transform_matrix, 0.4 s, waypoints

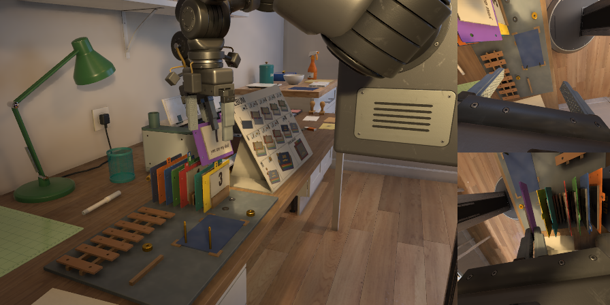R 497 -63 220, -31 6 -95, 95 0 -31, 5. L 399 101 256, 0 0 -100, -93 38 0, 110. Base. Camera 9 701 422, 48 -83 -29, -87 -49 -2
right matrix: 0.017 0.950 -0.311 0.497 0.998 0.002 0.060 -0.063 0.058 -0.311 -0.949 0.220; gripper: 0.005
left matrix: -0.380 -0.925 0.000 0.399 -0.925 0.380 0.001 0.101 -0.001 0.000 -1.000 0.256; gripper: 0.110
base: 0.000 0.000 0.000

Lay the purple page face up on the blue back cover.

right matrix: 0.146 0.730 -0.667 0.459 0.985 -0.043 0.167 -0.039 0.093 -0.682 -0.726 0.221; gripper: 0.000
left matrix: -0.380 -0.925 0.000 0.399 -0.925 0.380 0.000 0.101 0.000 0.000 -1.000 0.257
